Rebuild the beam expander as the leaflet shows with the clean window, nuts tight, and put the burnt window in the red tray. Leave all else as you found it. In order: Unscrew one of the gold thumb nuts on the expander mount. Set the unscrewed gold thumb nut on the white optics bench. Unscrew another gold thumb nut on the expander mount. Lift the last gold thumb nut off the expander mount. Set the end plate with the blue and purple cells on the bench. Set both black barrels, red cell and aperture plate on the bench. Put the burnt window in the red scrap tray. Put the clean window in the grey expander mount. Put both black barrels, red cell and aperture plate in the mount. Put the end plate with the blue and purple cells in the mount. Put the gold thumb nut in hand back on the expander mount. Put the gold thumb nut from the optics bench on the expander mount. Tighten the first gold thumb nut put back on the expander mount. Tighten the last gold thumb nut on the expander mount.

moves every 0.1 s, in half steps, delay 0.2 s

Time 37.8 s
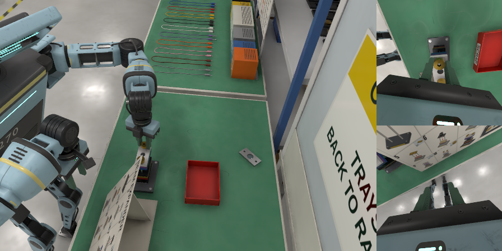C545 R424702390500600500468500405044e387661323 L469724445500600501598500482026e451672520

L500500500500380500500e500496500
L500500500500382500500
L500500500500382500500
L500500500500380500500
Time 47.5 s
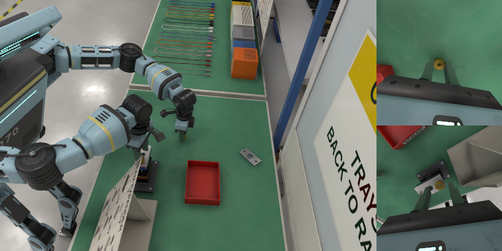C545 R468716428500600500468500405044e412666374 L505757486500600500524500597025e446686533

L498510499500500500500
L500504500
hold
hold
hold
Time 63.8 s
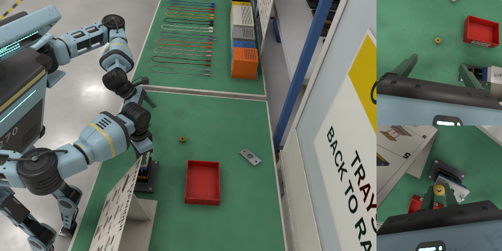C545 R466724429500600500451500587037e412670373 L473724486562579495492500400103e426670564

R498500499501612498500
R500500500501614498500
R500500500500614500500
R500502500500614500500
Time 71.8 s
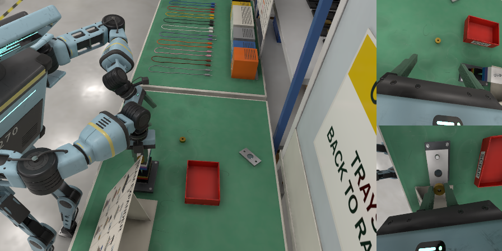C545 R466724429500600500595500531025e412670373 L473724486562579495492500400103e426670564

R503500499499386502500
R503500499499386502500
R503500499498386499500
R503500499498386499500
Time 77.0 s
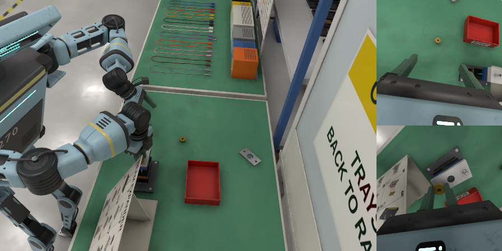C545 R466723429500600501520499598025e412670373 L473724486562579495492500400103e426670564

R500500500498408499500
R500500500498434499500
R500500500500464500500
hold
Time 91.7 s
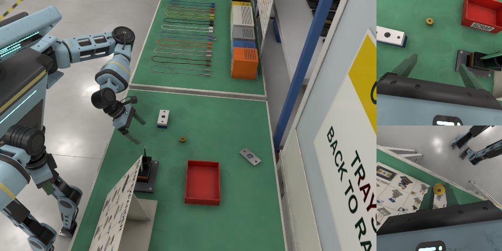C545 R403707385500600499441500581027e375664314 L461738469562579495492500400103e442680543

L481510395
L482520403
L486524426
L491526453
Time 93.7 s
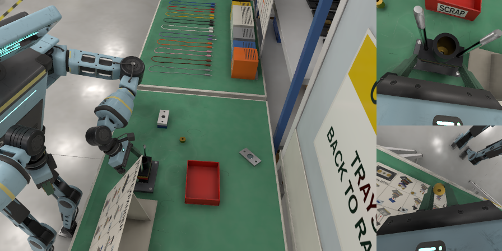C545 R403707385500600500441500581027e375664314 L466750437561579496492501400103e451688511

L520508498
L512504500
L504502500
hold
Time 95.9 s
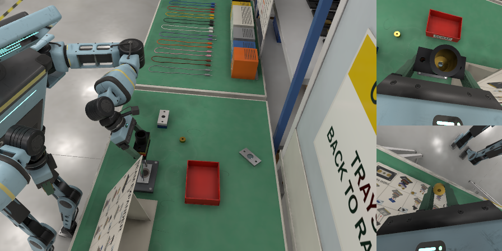C545 R403707385500600500441500581027e375664314 L470715436561579495492500400092e452669514

hold
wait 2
L505498519
L510498541
L518496567
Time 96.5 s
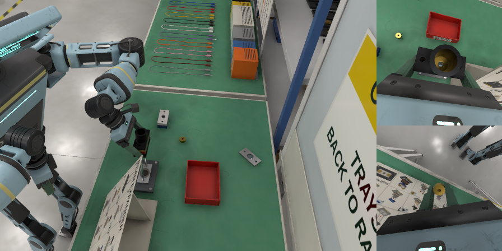C545 R403707385500600500441500581027e375664314 L470714437561579495492500400092e452668516

L524496587
L526496595499500497500
L527498598e458496601
L526502595
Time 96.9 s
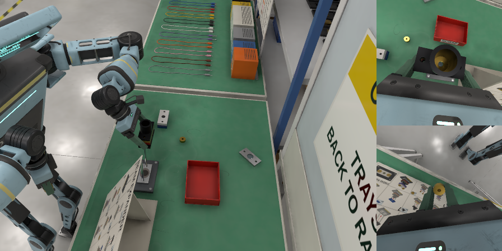C545 R403707385500600500441500581027e375664314 L475714452561579495492500400092e447668534

L526510593
L524530584
L521552573
L513574552
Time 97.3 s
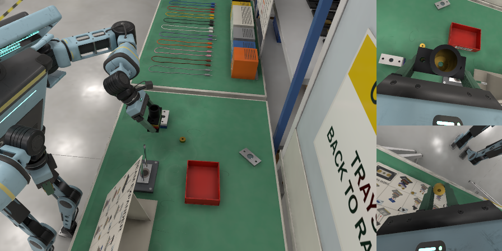C545 R403707385500600500441500581027e375664314 L480716473562578495492500400092e436670554

L508588533
L503594514
L501594503e506530490
L497594498e509530485
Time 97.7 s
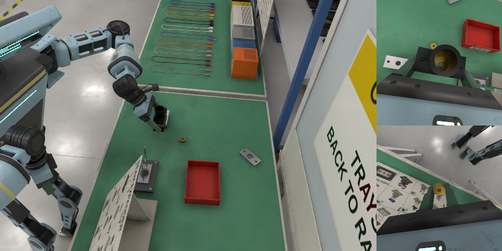C545 R403707385500600500441500581027e375664314 L483733483562578495492500400092e431677559

L497588498e508534484
L497564498e506528487
L497542498e504518489
L498524499
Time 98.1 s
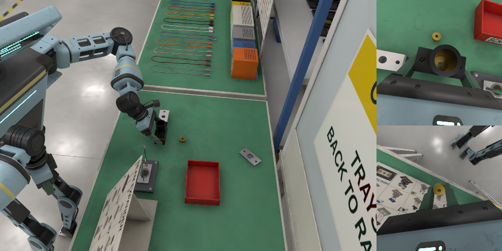C545 R403707385500600500441500581027e375664314 L483753483562578495492500400092e433684556

L500516500
L498510499
L498500499
hold
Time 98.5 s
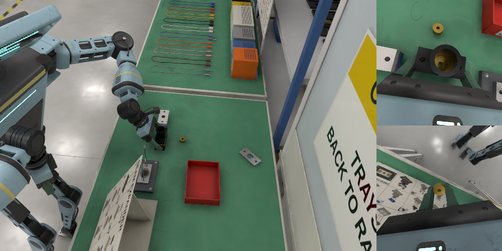C545 R403707385500600500441500581027e375664314 L483759483562578495492500400092e433686555

hold
L500498500
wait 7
L500498500500500500511
L500500500
hold
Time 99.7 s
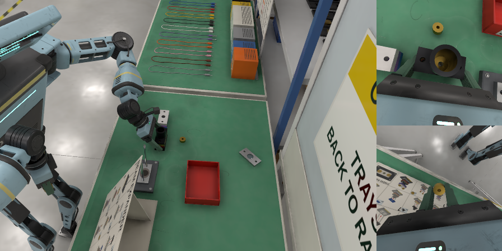C545 R403707385500600500441500581027e375664314 L483758483562578495492500400102e433685555

hold
L500500500
L487496502
L470490503
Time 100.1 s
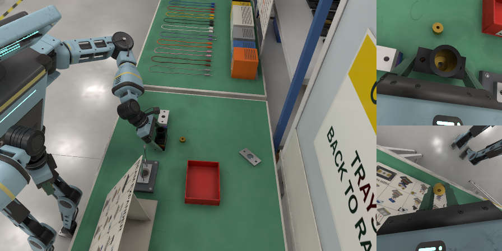C545 R403707385500600500441500581027e375664314 L483758483562578495492500400103e433686555

L447476503
L430460500
L434460474
L453474439
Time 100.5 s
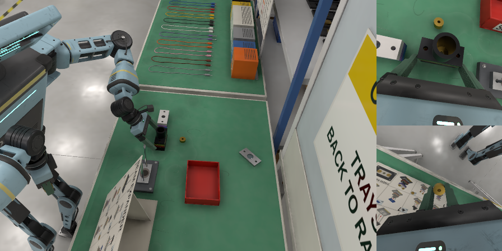C545 R403707385500600500441500581027e375664314 L473753483562578495492500400103e430685558

L467486412
L473492402e559520402
L473492402
L472490404
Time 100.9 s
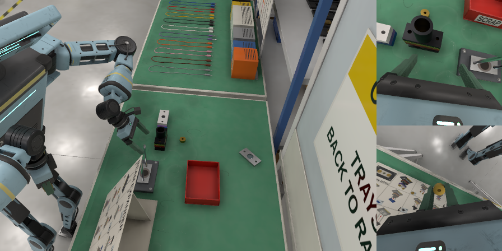C545 R403707385500600500441500581027e375664314 L464749467562578495492500400103e440688544

L471492405
L473492406
L478492421
L483494443501500503500
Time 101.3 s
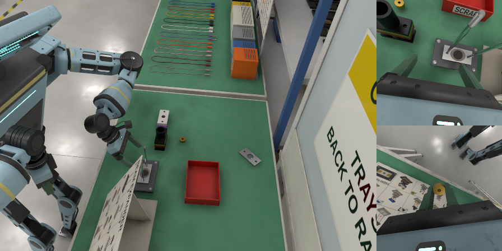C545 R403707385500600499441500581027e375664314 L459747446562578495492500400103e448693521

L489496468
L497498486
hold
hold
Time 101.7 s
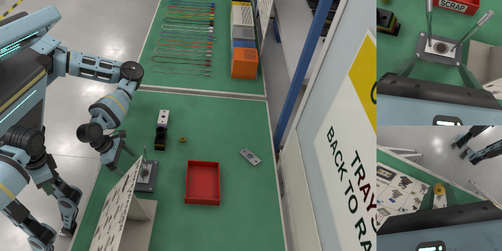C545 R403707385500600500441500581027e375664314 L456747437561579496492500400103e449694511

hold
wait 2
L514508499
L527518498
L539526498
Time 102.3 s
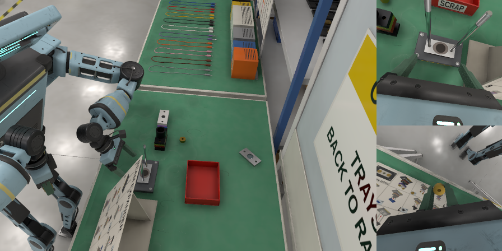C545 R402707385500600500441500581027e375664314 L457747437561579495492500400103e449694512

L544528496499500497500
L540524496
L532518498
L524512498
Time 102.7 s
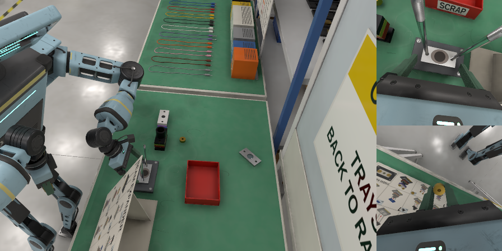C545 R403707385500600500441500581027e375664314 L466753437562578495492500400103e449695513

L520510498
L513506498
hold
hold
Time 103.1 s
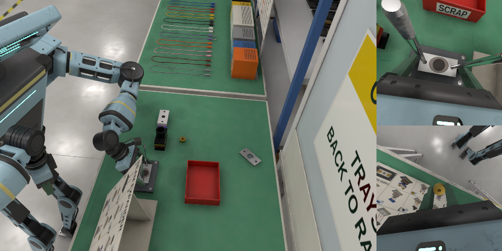C545 R403707385500600500441500581027e375664314 L470755436562578495492500400103e449695513

L500498500500500500477
hold
L500500500
hold
hold
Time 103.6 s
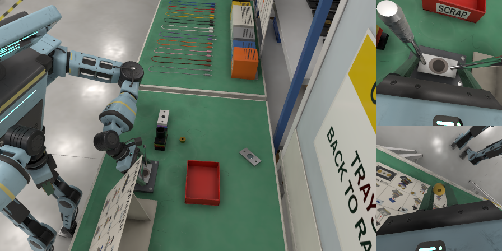C545 R403707385500600500441500581027e375664314 L470755436562578495492500400091e449695513

hold
L500480500
L500456500
L500428500
L500412500
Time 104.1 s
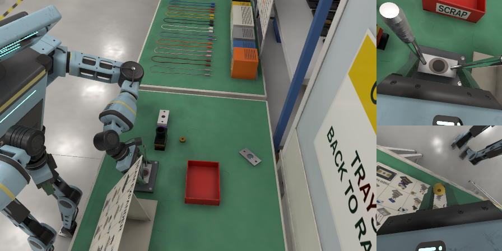C545 R403707385500600500441500581027e375664314 L470752436562578495492500400091e449693513

L500406500
L500406500
L500406500
L500408500
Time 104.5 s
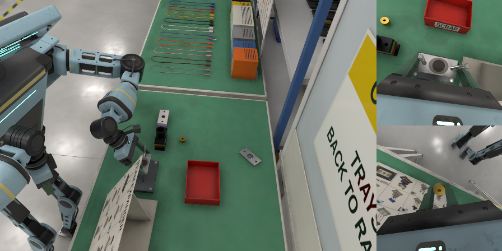C545 R403707385500600500441500581027e375664314 L470733436562578495492500400091e451683514

L500426500
L500448500
L500474500
hold
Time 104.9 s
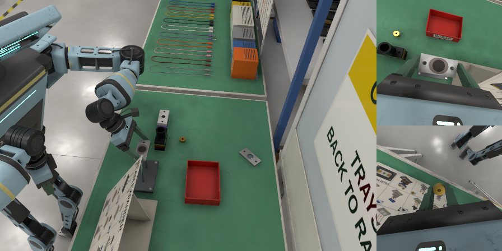C545 R402707385500600500441500581027e375664314 L470716437562579495492500400091e452675514

hold
L500500500
hold
B503501500
B514505500
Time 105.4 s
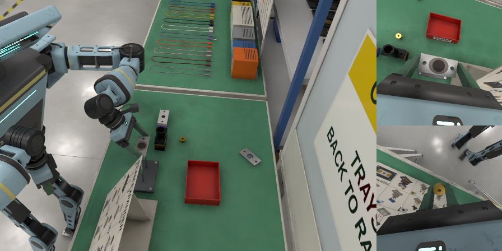C545 R403707385500600500441500581027e375664314 L470714436562578495492500400091e452674514

B528509500
B541514500
L512506500 B550517500
B555519500
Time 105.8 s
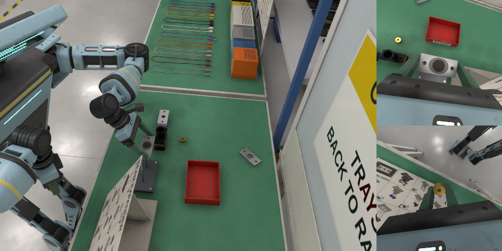C545 R413707385500600500441501581027e386664314 L481713436562578495492500400091e463674514

B554519499
B549517499
B541514500
B529509500
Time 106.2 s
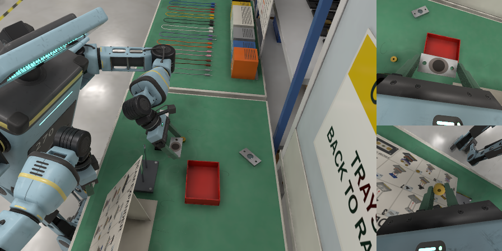C545 R438707385500600500441500581027e410664314 L506714437562579495492500400091e488674514

B513504500
hold
hold
hold
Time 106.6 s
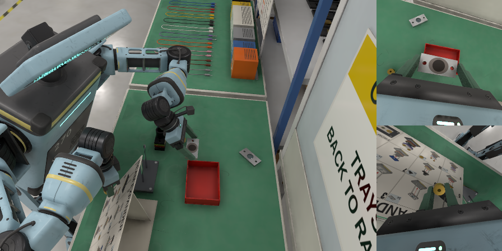C545 R447707385499600500441500581027e419664314 L515714436562579495492500400091e496674514

hold
hold
hold
hold
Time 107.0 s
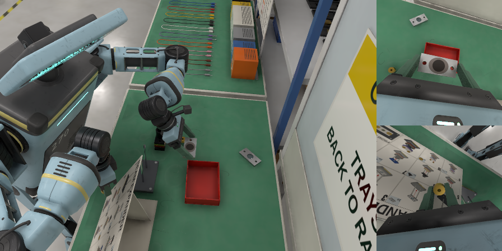C545 R446707385500600500441500581027e418664314 L514714436562578495492500400091e495674514

hold
hold
L512518496500506500500
L523536488500512500500
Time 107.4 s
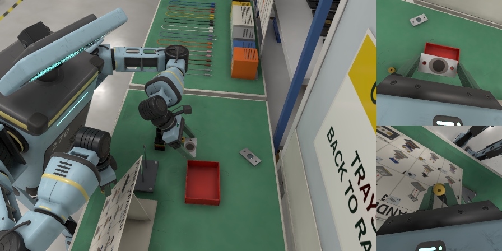C545 R446707385500600500441500581027e418664314 L514714436562578495492500400091e495674514

L536558482500520500500
L547574477500526500500
L552584475500528500500
L549578476498526499500
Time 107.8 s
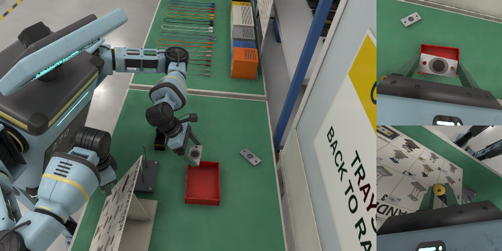C545 R446707385500600500441500581027e418664314 L521725433560579487479500402091e495680516

L540562480498522499500
L527544486498516499500
L513522494
L504508498500502500500
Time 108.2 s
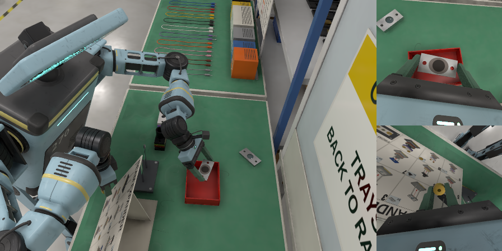C545 R446707385500600500441500581027e418664314 L530739429558578477463500407091e494686517

L502500501
L500498500
hold
hold
hold
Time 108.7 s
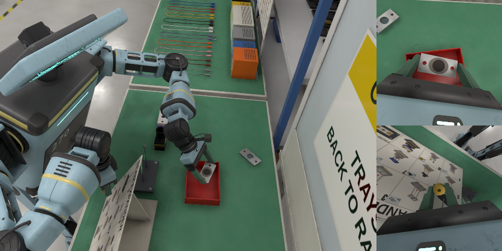C545 R446707385500600500441500581027e418664314 L530740429557578477463500407091e494686517

L500518500
L500540500
L499558497
L499562497
L501554498
